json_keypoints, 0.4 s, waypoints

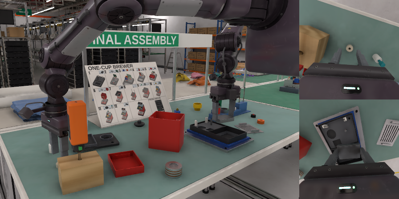R 278 -21 90, 0 -1 -100, -21 -98 1, 70. L 427 574 47, 0 0 -100, 99 16 0, 47. Base. Camera -271 778 374, 77 -60 -23, -61 -79 1
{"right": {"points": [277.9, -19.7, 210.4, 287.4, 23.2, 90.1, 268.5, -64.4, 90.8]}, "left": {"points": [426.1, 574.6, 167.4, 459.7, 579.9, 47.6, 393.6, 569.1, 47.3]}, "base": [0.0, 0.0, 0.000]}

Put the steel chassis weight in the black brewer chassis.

{"right": {"points": [237.2, -2.6, 180.0, 237.8, 37.1, 59.9, 237.2, -42.9, 60.1]}, "left": {"points": [426.0, 574.8, 167.2, 459.5, 580.1, 47.3, 393.4, 569.3, 47.1]}, "base": [0.1, 0.0, 0.000]}
